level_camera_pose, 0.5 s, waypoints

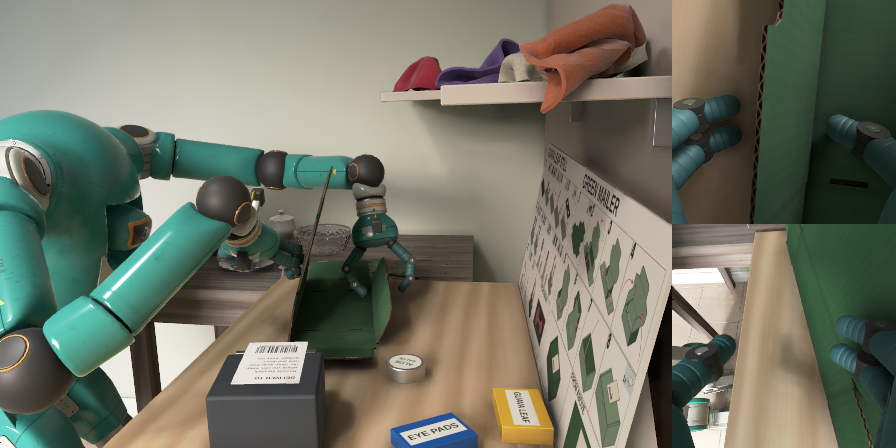R -126 272 958, 12 61 79, 98 3 -17, 70, tips 0 -44 144, 12 44 145, -12 42 145. L 76 364 1083, 9 93 -36, -99 10 0, 58, tips 0 38 137, 12 -37 139, -12 -37 138. Base. Camera 1192, -1 21 98, 100 4 0
R468568489512561579598503483070t500500500i500500500m500500500 L519591521509593464401510500058t500500500i500500500m500500500 B500500500

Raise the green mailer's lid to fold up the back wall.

R473584495511561579598504483070i500499500m500502500 L519593521510593464401511500063t500505502
